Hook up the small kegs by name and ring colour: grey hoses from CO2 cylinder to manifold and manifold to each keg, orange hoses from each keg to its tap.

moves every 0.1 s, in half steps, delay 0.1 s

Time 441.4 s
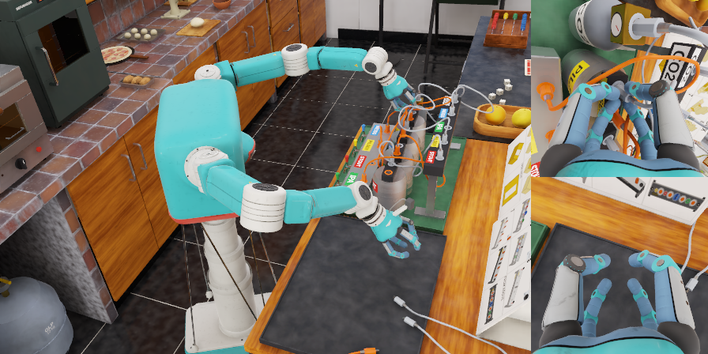C536 R566755503566575489440543433035t500476623i524500623m500525623r476500623e477686472 L596738649556582489571460557023t500521622i516500621m500485621r482500622e503701690

Lt500503501r490500502
hold
L499498499t500498500
L499496499
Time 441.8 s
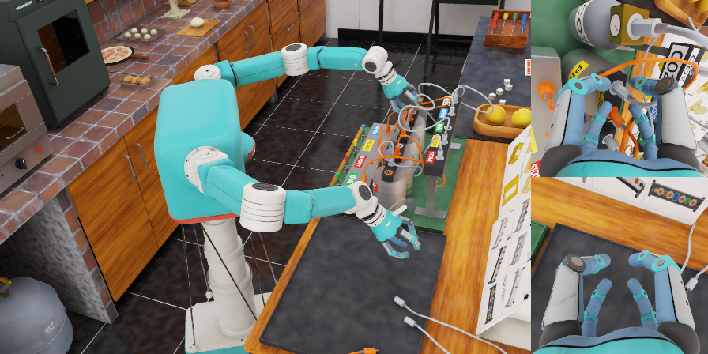C536 R566755503566575489440543433035t500476623i524500623m500525623r476500623e477686472 L596737649555583489572460557037t500526623i524500623m500476623r472500623e503701690

L499494499r499500500
L499492499
R490498491497494500500 L492484501r500500501
R476500473489484501500 L478472504r501500500
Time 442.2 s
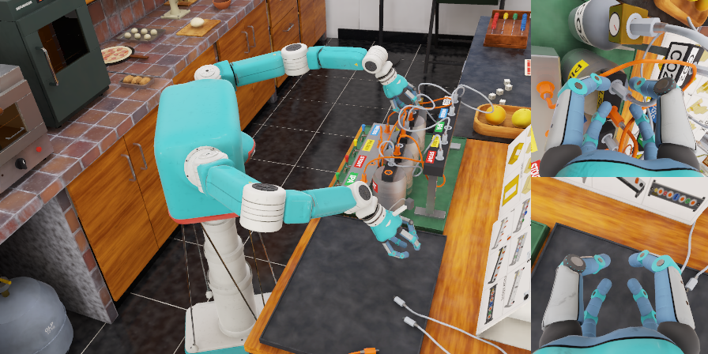C536 R566755503566575490441543432035t500476623i524500623m500525623r476500623e476686471 L596737649555583489572460557035t500525623i524500623m500476623r472500623e503700690

R459502456480474501500 L465452506
R447504442472466502500 L455432508r502500500
R441504434468460503500 L447418512r502500500
R441506431468458503500 L441412512r502500500
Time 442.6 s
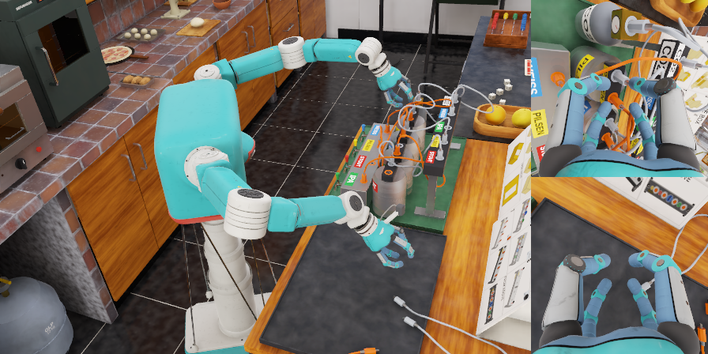C536 R559756495567574491453532417035t500476623i524500623m500525623r476500623e466686467 L590728650555583489572460557035t500525623i524500623m500476623r473500623e501695697

R439506433466456502500 L459422507
R438506431466456502500 L494444500
R439506430466458502500 L529476494
R442506430465458501500 L557510487
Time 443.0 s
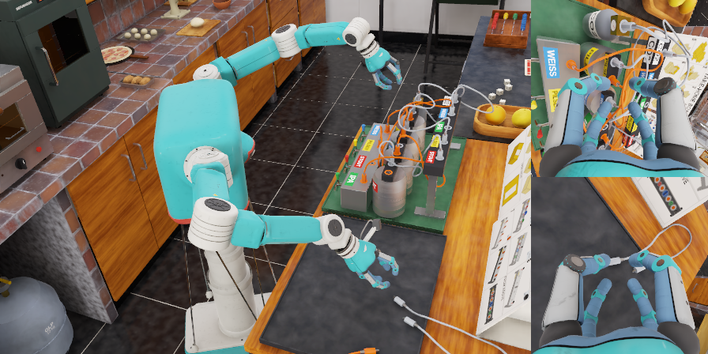C536 R545758480568573494483508402035t500476623i524500623m500525623r476500623e448687462 L582712652555583489572460557035t500525623i524500623m500476623r475500624e498687701

R441506431465458501500 L562528488
R442506433466458502500 L549526490
R444506437469460502500 L529514494
R451504443470466500500e462496507 L513504498
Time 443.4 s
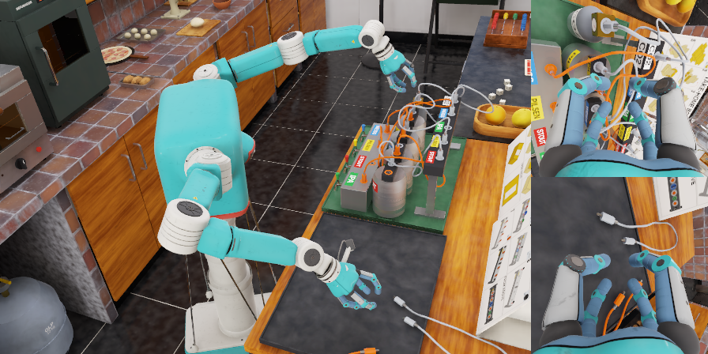C536 R532760464568573496514482403035t500476623i524500623m500525623r476500623e433686463 L595716650555583489572460557035t500525623i524500623m500476623r475500623e502690687

R457502449472470499500e461506505
R457502452473468500500e459518504 L499498499500500500500
R456506447473468500500e455532503
R464512450474470499500
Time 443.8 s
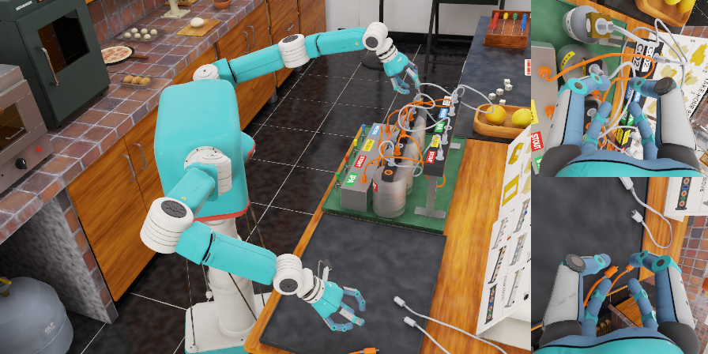C536 R521762451569572498539461417035t500476623i524500623m500525623r476500623e421689464 L596717649555583489572460557035t500525623i524500623m500476623r475500623e502690684

R487522464480476501500
R506526478486484501500
R508516491
R503504497
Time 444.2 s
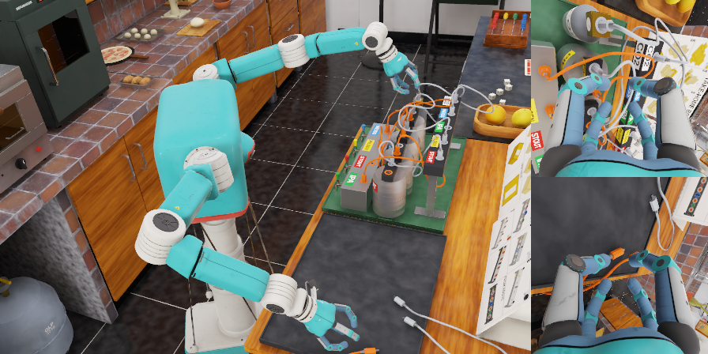C536 R519766445569572499550451428035t500476623i524500623m500525623r476500623e420694463 L596717649555583489572460557035t500525623i524500623m500476623r475500623e502690684

hold
hold
hold
R499498501
R499498501
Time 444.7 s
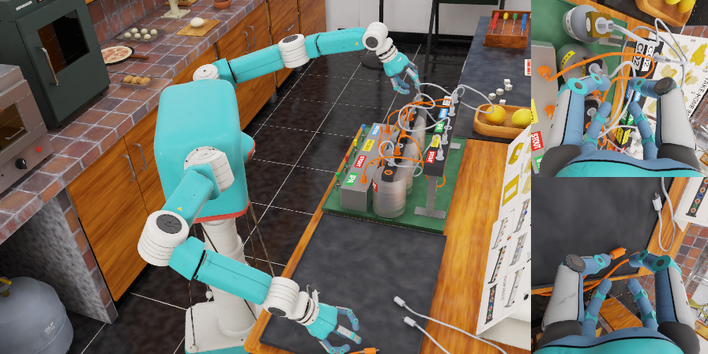C536 R519767444569572499550451429035t500476623i524500623m500525623r476500623e421695463 L596717649555583489572460557035t500525623i524500623m500476623r475500623e502690684

L499498499
R500498500
hold
hold
R500480518500494503500 L472494502499500501500
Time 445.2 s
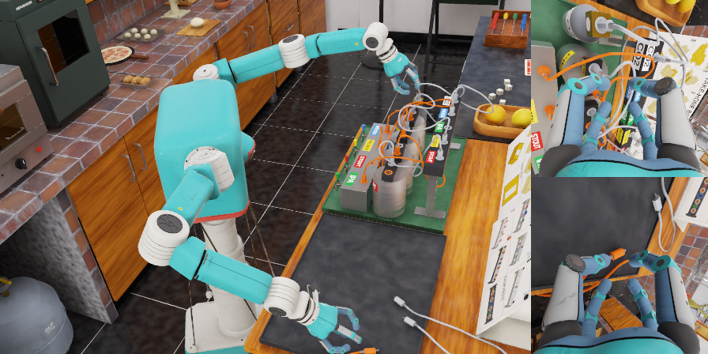C536 R519767444569572499550451429035t500476623i524500623m500525623r476500623e421694463 L596717649555583489572460557035t500525623i524500623m500476623r475500623e502690683

R504462541502486504500 L443492501499502504500
R519452560500482506500 L420492506498502506500
R541454568500480506500 L404492503496502507500
R564468570500480506500 L397492499496504510500
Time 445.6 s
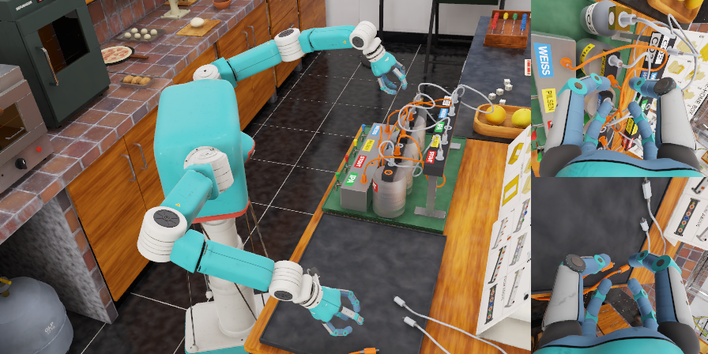C536 R524759456566575508561453436035t500476623i524500623m500525623r476500623e423691463 L580716650552585487574464557035t500525623i524500623m500476623r475500623e498689701

R578482566500482506500 L395494501495504512500
R584492559502484504500 L400494502496504510500
R588500554500486503500 L409492500498504509500
R592506550500488503500 L429492499498504509500
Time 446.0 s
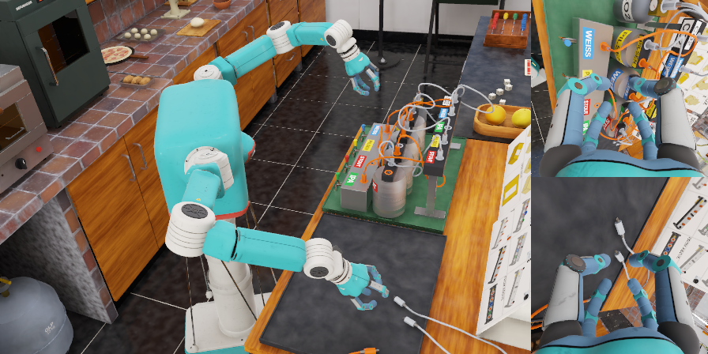C536 R543757470562577516570456444035t500476623i524500623m500525623r476500623e443688462 L558716650545588483578471556035t500525623i524500623m500476623r475500623e491688714

R593510545501490501500 L449496500
R587512540500490500500 L473498500
R577512534500492500500
R561510525501494501500 L497496500499500501500
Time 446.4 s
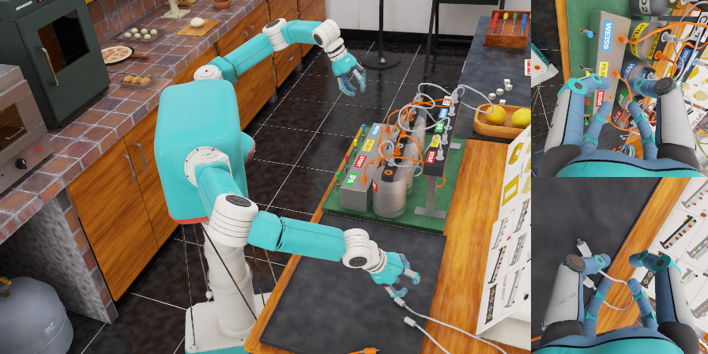C536 R562760479559578521575457449035t500476623i524500623m500525623r476500623e465688466 L551716650543589482579473555035t500525623i524500623m500476623r475500623e489688718

R542506519500496500500
R520502510500498500500
hold
hold
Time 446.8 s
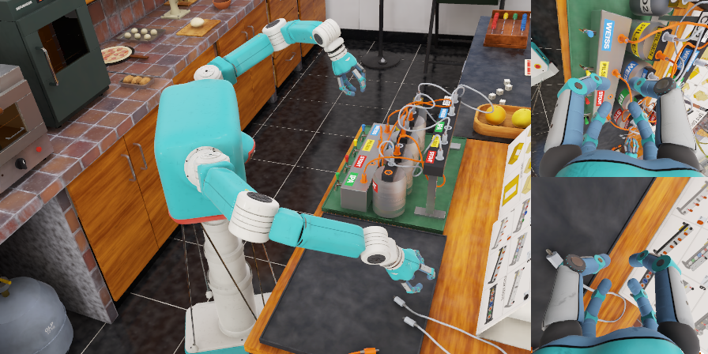C536 R568761482558578523576458451035t500476623i524500623m500525623r476500623e471689468 L551716650542589482579474555035t500525623i524500623m500476623r475500623e489688718

hold
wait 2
R499496499
R497496497
hold
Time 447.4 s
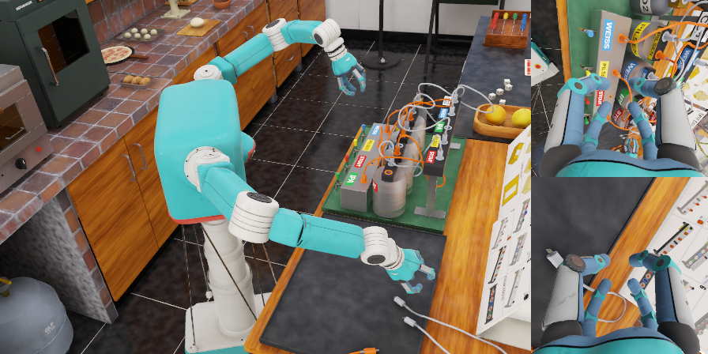C536 R568761481558578523576458451035t500476623i524500623m500525623r476500623e471689468 L551716650542589482579474555035t500525623i524500623m500476623r475500623e489688718

hold
hold
B500500496
B500500484
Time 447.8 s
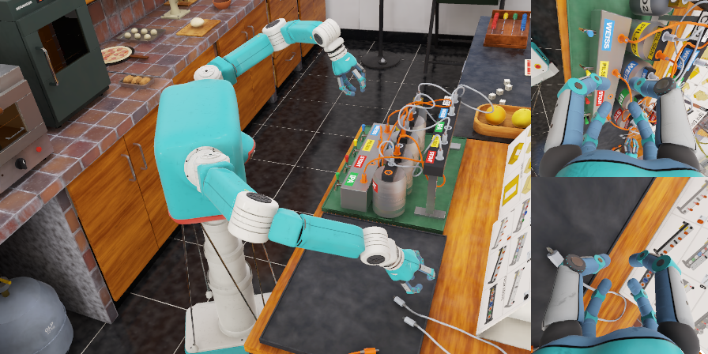C536 R568761481558578523576458450035t500476623i524500623m500525623r476500623e471689468 L551716650542589482579474555035t500525623i524500623m500476623r475500623e489688718

B500500466
R496496496 L496496496 B500499450
R496496496 L498496496 B500497442
R499498499 L503498497 B500496437
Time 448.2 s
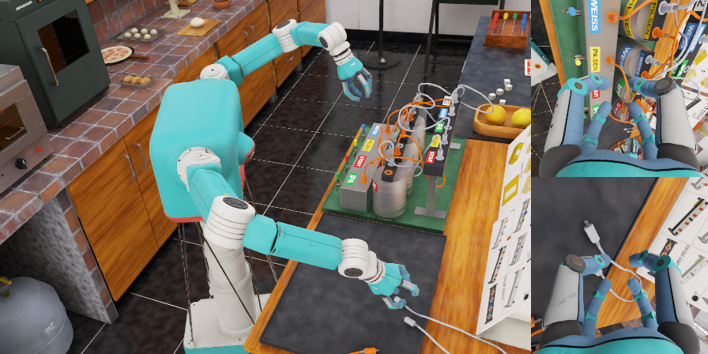C536 R553761467561578516570457442035t500476623i524500623m500525623r476500623e459689465 L555715637540589477585474546035t500525623i524500623m500476623r475500623e499688712

L501498499500502500500 B501494436
B501492443
B500489456
B499488473
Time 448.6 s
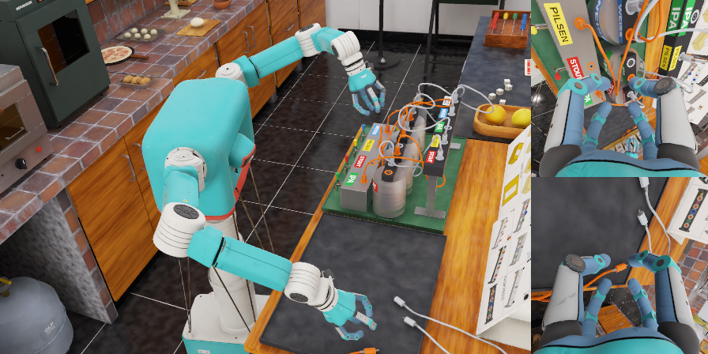C536 R524761446563578504557458430035t500476623i524500623m500525623r476500623e428689463 L560715611534589470592474528035t500525623i524500623m500476623r475500623e521688695

R503498503 L500498503 B498486488
R502496504 L498498506500498500500
Le497492503
hold
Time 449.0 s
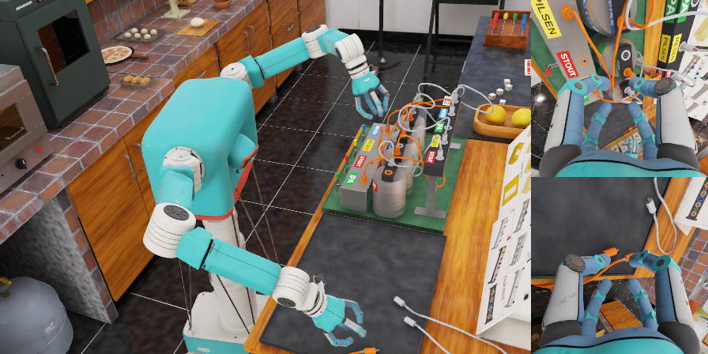C536 R521761444563578503556458429035t500476623i524500623m500525623r476500623e426689463 L560716609534589469593474527035t500525623i524500623m500476623r475500623e523687693

hold
hold
hold
B500500500
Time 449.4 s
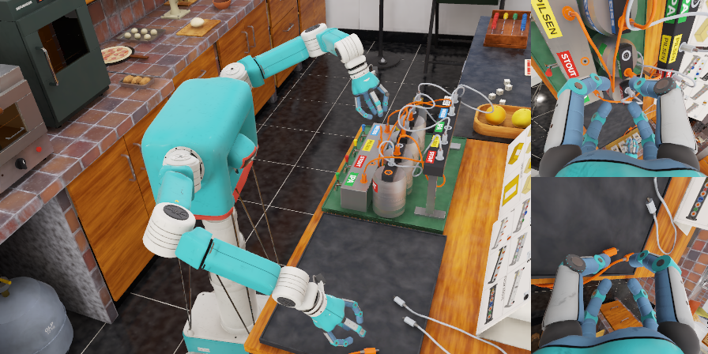C536 R521761444563578503556458429035t500476623i524500623m500525623r476500623e426689463 L560716609534589469593474527035t500525623i524500623m500476623r475500623e523687694

hold
Re493514496
Re490522494
R494496500
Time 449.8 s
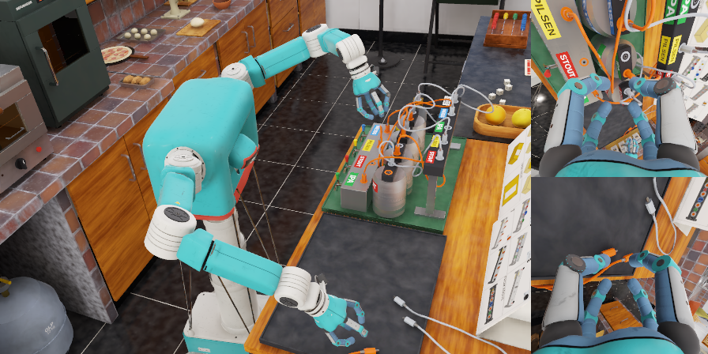C536 R522761444562578503556458429035t500476623i524500623m500525623r476500623e426690463 L561716609534589469593474527035t500525623i524500623m500476623r475500623e523687693

Re493516496
Re491522495
Re490518496
Re493518496
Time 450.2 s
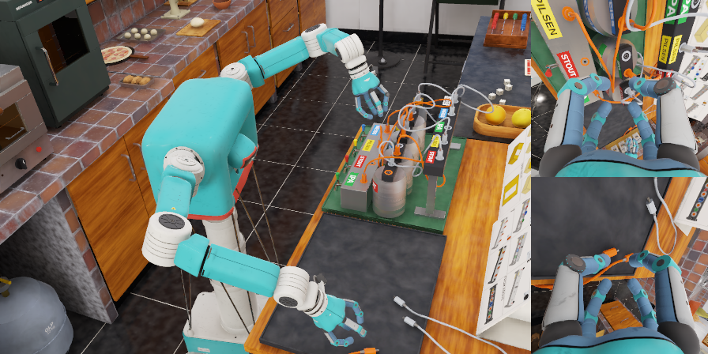C536 R522761444562578502556458429035t500476623i524500623m500525623r476500623e423695461 L560716609534589469593474527035t500525623i524500623m500476623r475500623e523687694

Re493520496
R499500501e493520496
Re494516498
hold
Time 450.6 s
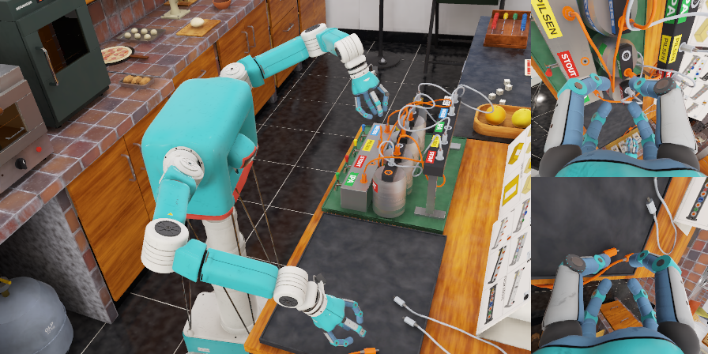C536 R521761444562578502556457429035t500476623i524500623m500525623r476500623e421698461 L560716609534589469593474527035t500525623i524500623m500476623r475500623e523687694

R499496501501500499500
hold
hold
R496510499498500496500
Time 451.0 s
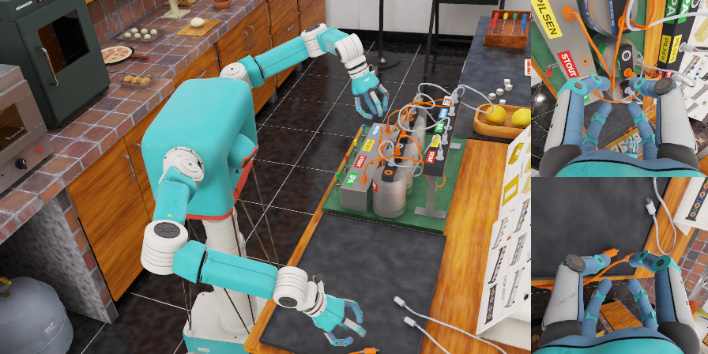C536 R521761444563578503556458429035t500476623i524500623m500525623r476500623e421699461 L560716609534589469593474527035t500525623i524500623m500476623r475500623e523687694

R493522496498500490500
R493524496498500490500
R494518498497500492500
hold
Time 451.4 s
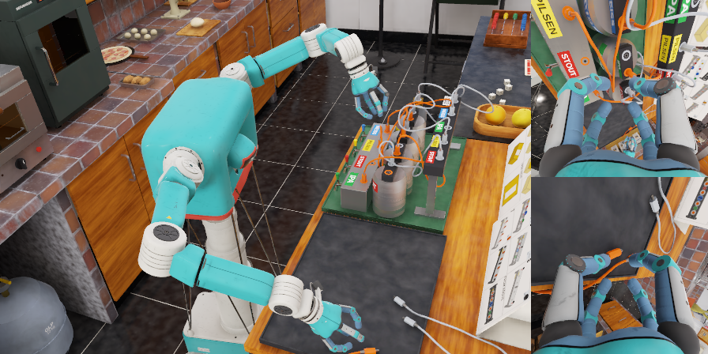C536 R521765444567574501553453429035t500476623i524500623m500525623r476500623e420700461 L560716609534589469593474527035t500525623i524500623m500476623r475500623e523687694

R497500500
hold
hold
R518510497
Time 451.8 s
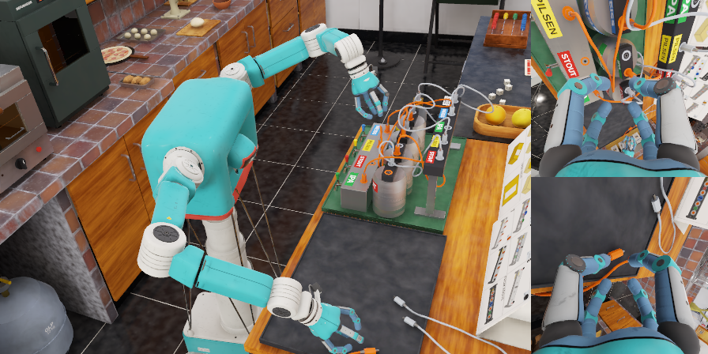C536 R521766444568573501553452430035t500476623i524500623m500525623r476500623e419701460 L560716609534589469593474527035t500525623i524500623m500476623r475500623e523687694

R538526493
R545534492
R541534490499498499500
R522528496
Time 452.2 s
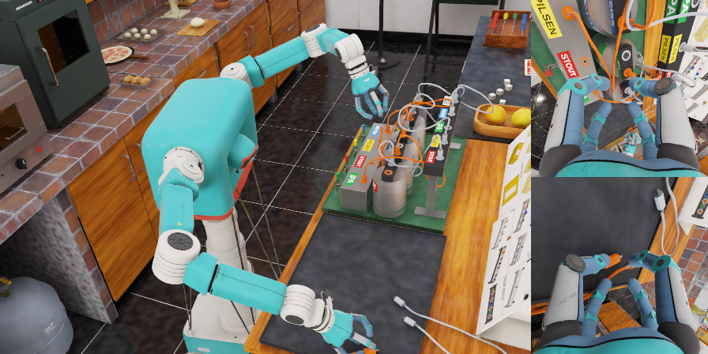C536 R528772442568573501553452430035t500476623i524500623m500525623r476500623e426707460 L560716609534589469593474527035t500525623i524500623m500476623r475500623e523687694

R504520498
R499508499
Rr499500501
R499502501r498500501
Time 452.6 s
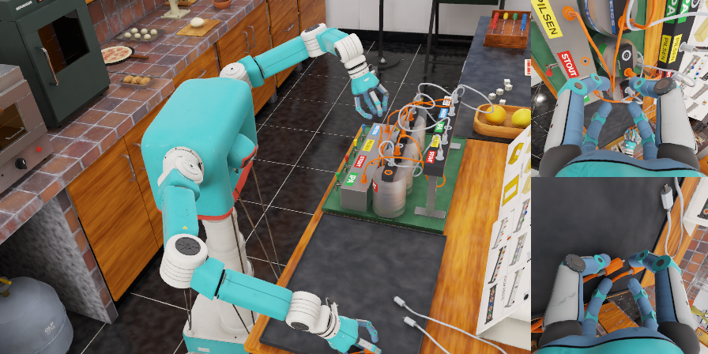C536 R530776441568573501553451431035t500476623i524500623m500525623r477500622e430711461 L560716609534589469593474527035t500525623i524500623m500476623r475500623e523687694

Rt500499500
hold
Rr498500501
Rt500507500i493500500m500493500r506500500
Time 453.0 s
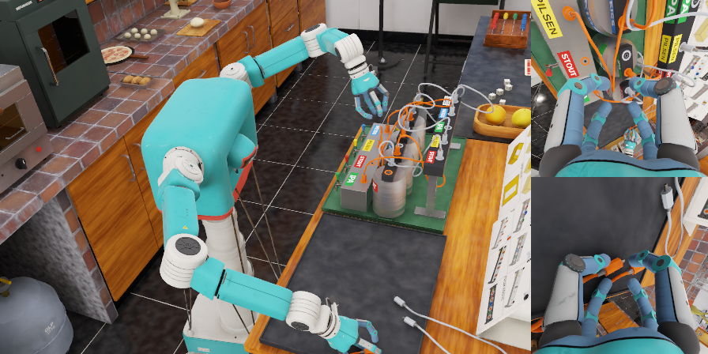C536 R530776441568573501553451431035t500476623i524500623m500525623r476500623e430711461 L560716609534589469593474527035t500525623i524500623m500476623r475500623e523687694

R499506501t500512500i488500500m500487500r511500500
R499508501t500512500i488500500r511500500
R500506503t500508496i487500494m500487494r513500494
R499504501t500522486i470500479m500469478r532500478
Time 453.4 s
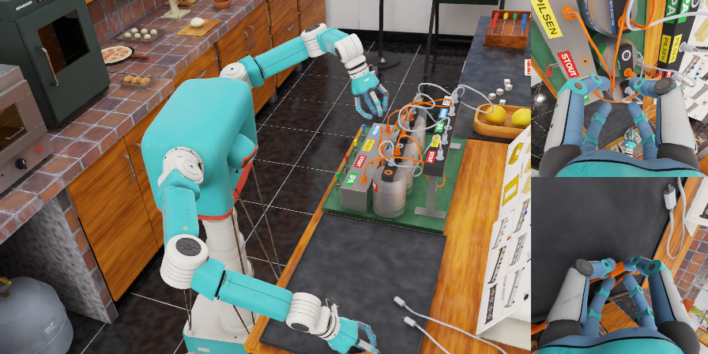C536 R530777441568573501553451431014t500485624i513500623m500512623r483500624e430711461 L560716609534589469593474527035t500525623i524500623m500476623r475500623e523687694

Rt500532475i461500463m500461462r544500460
R500502500t500532475i467500469m500467468r543500460
R499502501t500533473i467500467m500468467r543500458
Rt500532475i469500469m500469470r542500459
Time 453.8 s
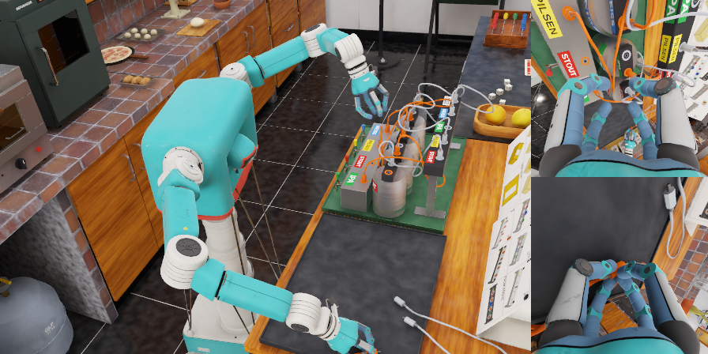C536 R530777441569573501553451431005t500486622i505500618m500504617r486500623e430712461 L560716609534589469593474527035t500525623i524500623m500476623r475500623e523687694

Rt500531476i469500470m500470471r541500461
Ri470500471m500471472r541500462
Rt500530477i471500472m500471473r540500463
Rt500530478i471500473m500472474r540500464
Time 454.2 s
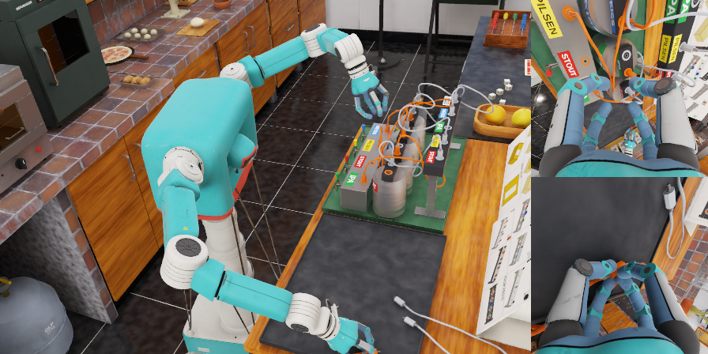C536 R530777441569573501553451431005t500486622i505500618m500504617r486500623e430712461 L560716609534589469593474527035t500525623i524500623m500476623r475500623e523687694

Ri471500474m500472475
Ri472500474r539500465
hold
Rt500534472i467500465m500467466r543500455
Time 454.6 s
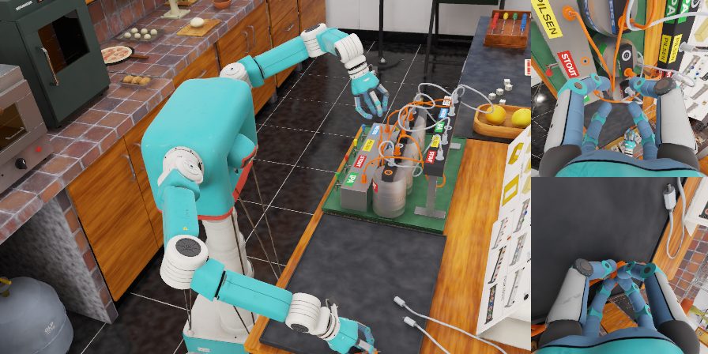C536 R530777441569573501553451431005t500486622i505500618m500504618r486500623e430712461 L560716609534589469593474527035t500525623i524500623m500476623r475500623e523687694

Rt500535470i466500462m500466463r544500451
hold
hold
R502484515501500501500m500466462
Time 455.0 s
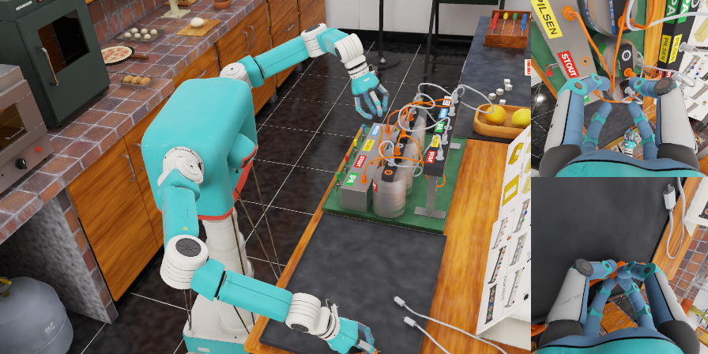C536 R530777441569573501553451431005t500486622i505500618m500504618r486500623e430712461 L560716609534589469593474527035t500525623i524500623m500476623r475500623e523687694

R508462534501502501500
R515440553507506501500t500533472i467500465m500468466r543500455
R515432567516512500500t500529478i472500474m500472475r539500465
R516440576526522501500t500527481i474500478m500475479r537500469
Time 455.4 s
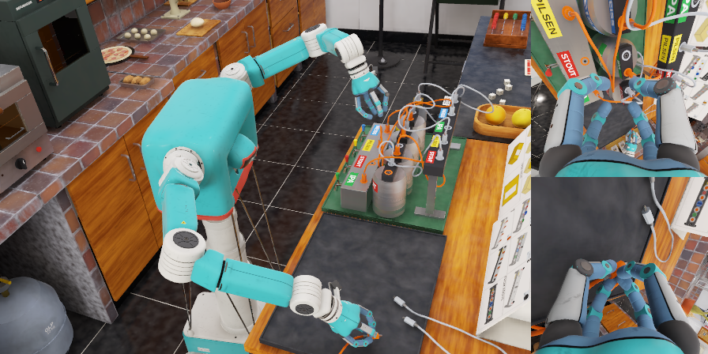C536 R533767452568573502549456425005t500486622i505500618m500504617r486500623e429704461 L560716609534589469593474527035t500525623i524500623m500476623r475500623e523687694

R516454578536532502500
R516460578540536503500
R516462578541536505500
R517462577541538505500
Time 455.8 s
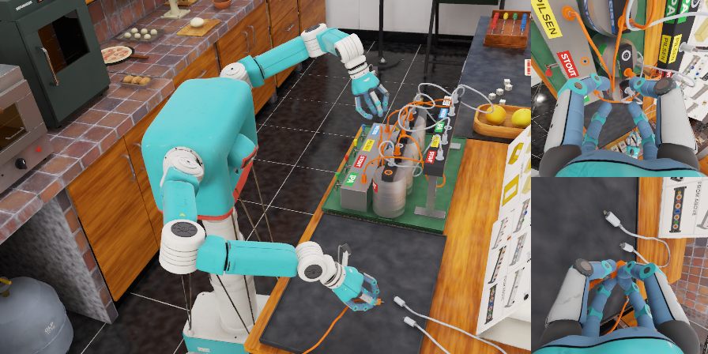C536 R537758469567574506529481406005t500486623i505500618m500504618r486500623e431700462 L560716609534589469593474527035t500525623i524500623m500476623r475500623e523687694

R517462577541538505500
R516462578541536505500
R515462577540536506500
R516462578542536507500
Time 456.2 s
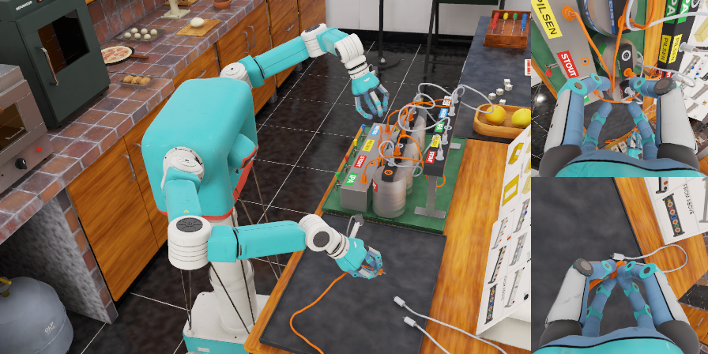C536 R541750486567574509502511401005t500486623i505500618m500504618r486500623e437699463 L560716609534589469593474527035t500525623i524500623m500476623r475500623e523687694

R516464578542538507500
R516462578540538506500
R515462577539536508500
R515462577540536509500
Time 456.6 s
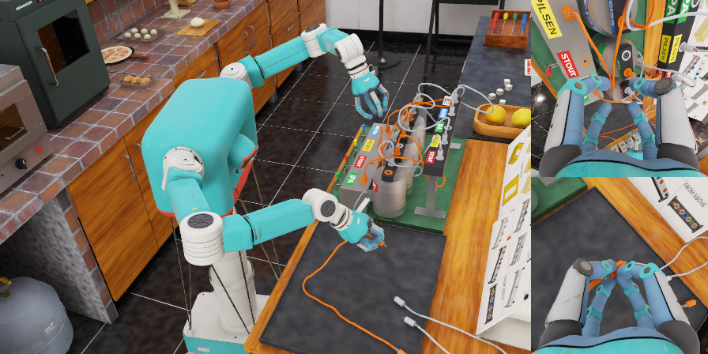C536 R544743501566574513477536410005t500486623i505500618m500504618r486500623e442698465 L560716609534589469593474527035t500525623i524500623m500476623r475500623e523687694

R515462577540538509500e547492520
R516462576540538509500e544490520
R516462578540536509500
R516464578539536510500
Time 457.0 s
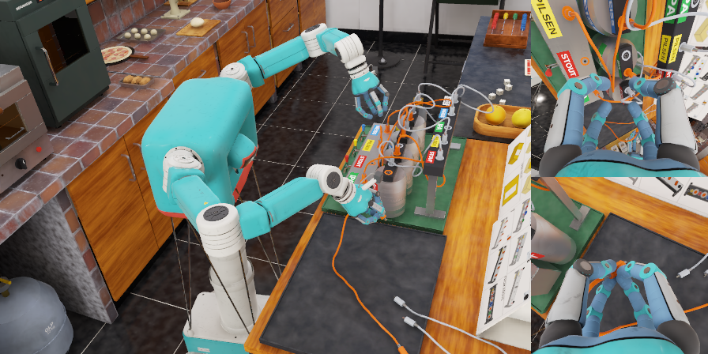C536 R549735521565574518449560438005t500486623i505500618m500504618r486500623e455697470 L560716609534589469593474527035t500525623i524500623m500476623r475500623e523687694

R516462576538538512500
R515462577538538512500
R515462577539536510500
R515462577540536512500
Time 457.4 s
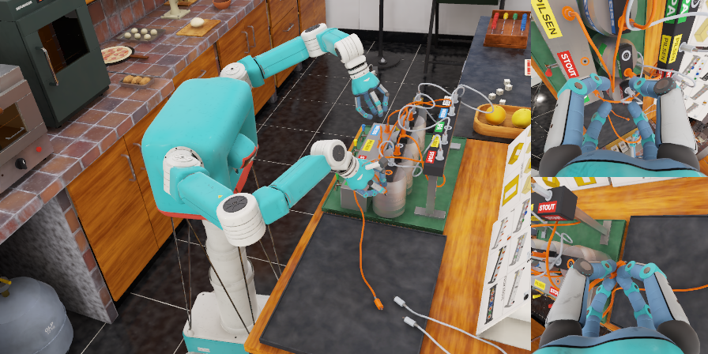C536 R552727538564574521431568474005t500486623i505500618m500504618r486500623e466696477 L560716609534589469593474527035t500525623i524500623m500476623r475500623e523687694

R515464577539536513500e548490542
R516462578538536515500e548486548
R516464578538536515500e547486552
R515470577538538515500
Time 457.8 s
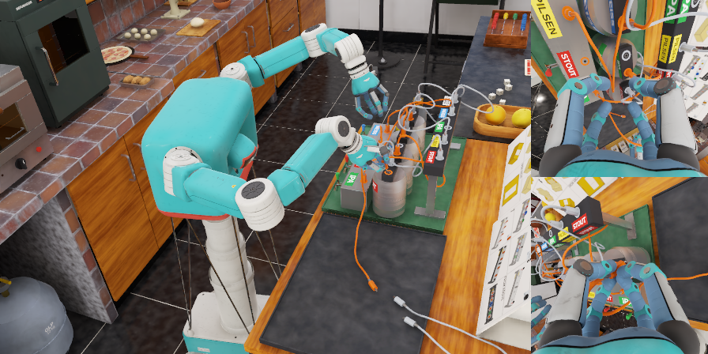C536 R556721553563574525423563509005t500486623i505500618m500504618r486500623e474694485 L560716609534589469593474527035t500525623i524500623m500476623r475500623e523687694

R516482573536536513500
R515516559527526508500
R515552540516516506500
R512558519509508505500
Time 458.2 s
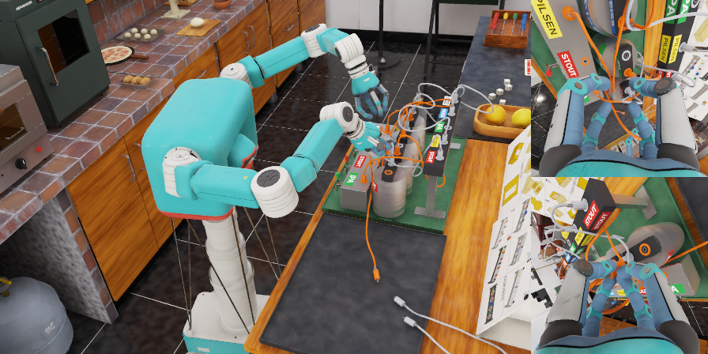C536 R560722567562573527423551539005t500486623i505500618m500504618r486500623e483695495 L560716609534589469593474527035t500525623i524500623m500476623r475500623e523687693

R506542508
R500522503501500499500
R499504501
hold
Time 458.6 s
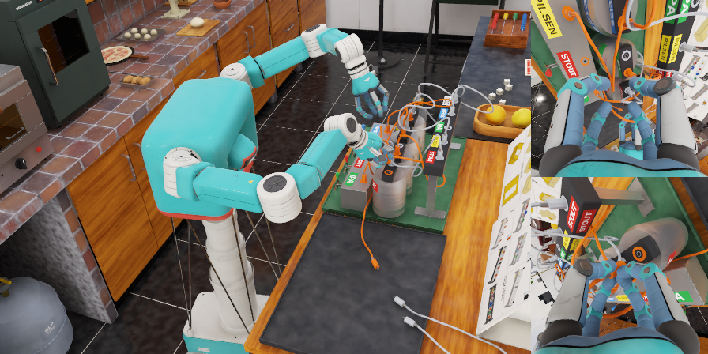C536 R562730569562573528424549543005t500486623i505500618m500504618r486500623e485701497 L560716609534589469593474527035t500525623i524500623m500476623r475500623e523687693

hold
hold
R498508493499500507500
R498520487497500513500
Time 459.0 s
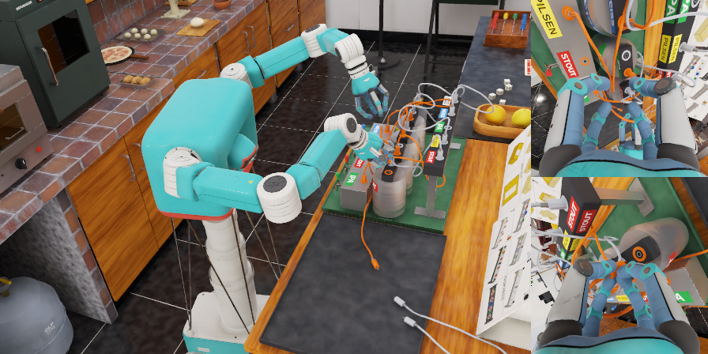C536 R562731568561574528423547543005t500486623i505500618m500504618r486500623e485701497 L560716609534589469593474527035t500525623i524500623m500476623r475500623e523687694

R498520490496500510500
R498514496
R499510499
R497508500
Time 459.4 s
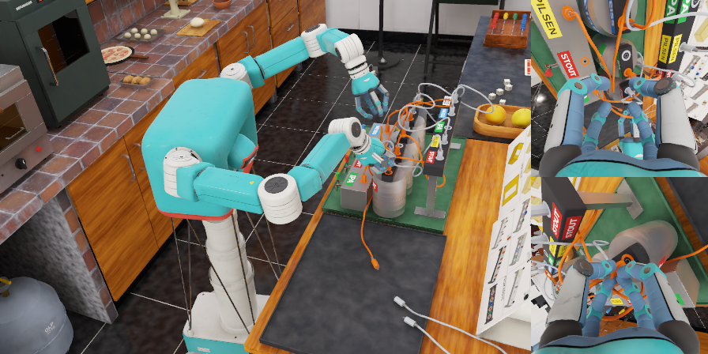C536 R562735567557578527421544542005t500486623i505500618m500504618r486500623e485702498 L560716609534589469593474527035t500525623i524500623m500476623r475500623e523687694

R497508500
R497510500t500529479i472500474m500473475r539500466
R499514499t500532475i469500469m500470470r541500460
R499518499t500534471i466500463m500467464r543500453
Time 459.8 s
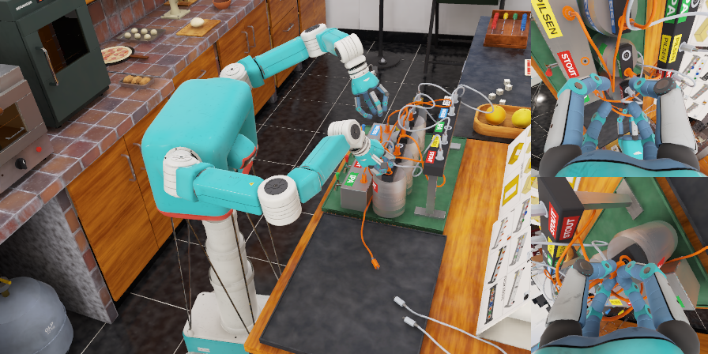C536 R561736567558577527421545542005t500486622i505500618m500504618r486500623e485703497 L560716609534589469593474527035t500525623i524500623m500476623r475500623e523687694

Rt500535470i466500461m500466462r544500451
hold
R500514500
hold
